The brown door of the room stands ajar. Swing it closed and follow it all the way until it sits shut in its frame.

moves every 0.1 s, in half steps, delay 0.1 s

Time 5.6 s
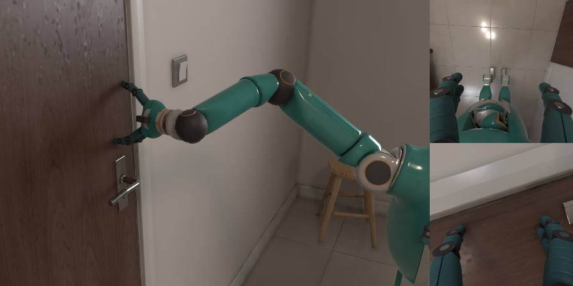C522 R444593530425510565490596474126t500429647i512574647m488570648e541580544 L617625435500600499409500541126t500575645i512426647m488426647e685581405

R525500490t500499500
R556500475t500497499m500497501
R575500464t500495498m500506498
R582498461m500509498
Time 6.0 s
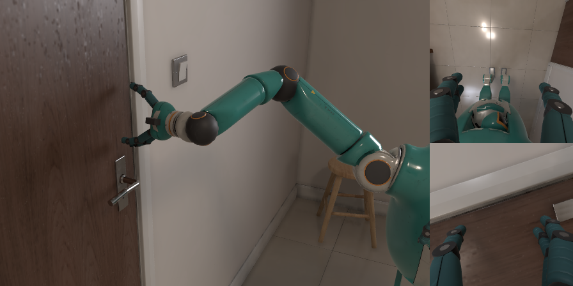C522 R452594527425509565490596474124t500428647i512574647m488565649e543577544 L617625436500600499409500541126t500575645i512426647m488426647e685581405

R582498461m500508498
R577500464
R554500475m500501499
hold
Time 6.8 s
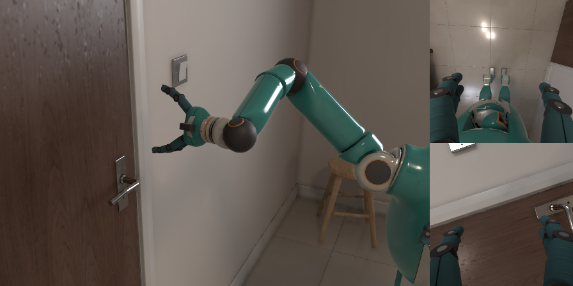C522 R470593518425509565490596474126t500425645i512574647m488574647e548573544 L617625436500600499409500541126t500575645i512426647m488426647e685581405

hold
R500500500
hold
hold
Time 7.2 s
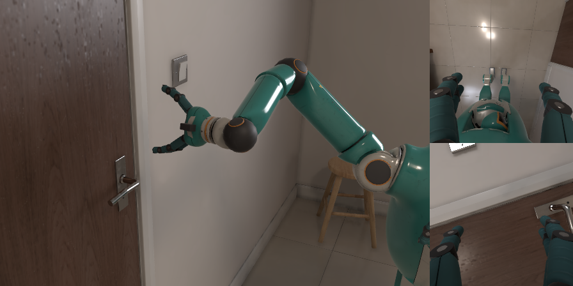C522 R470593518425510565490596474126t500425645i512574647m488574647e548573544 L617625436500600499409500541126t500575645i512426647m488426647e685581405

hold
hold
hold
hold
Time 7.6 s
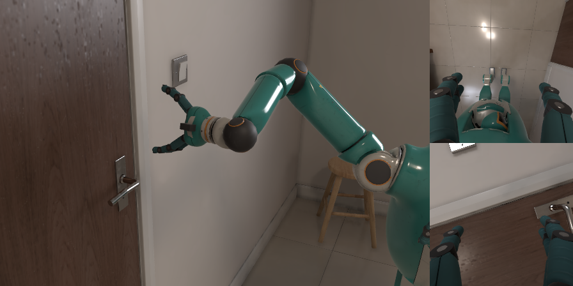C522 R470593518425510566490596474126t500425645i512574647m488574647e548573544 L617625435500600499409500541126t500575645i512426647m488426647e685581405

done
